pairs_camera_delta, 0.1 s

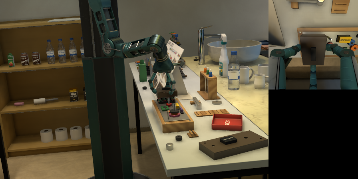R 143 2 1678, 6 96 26, -43 26 -86, 73, tips 0 -45 152, 39 23 152, -38 22 152. Base. Camera 1373, -7 -96 -26

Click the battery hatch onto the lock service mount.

position x=+1 y=+9 z=+4 rotation rx=+0.1 ry=-0.2 rz=-0.1 grip=-15 thumb thumb_x=+0 thumb_y=+26 thumb_z=-8 index index_x=-31 index_y=-24 index_z=-13 middle middle_x=+30 middle_y=-17 middle_z=-11
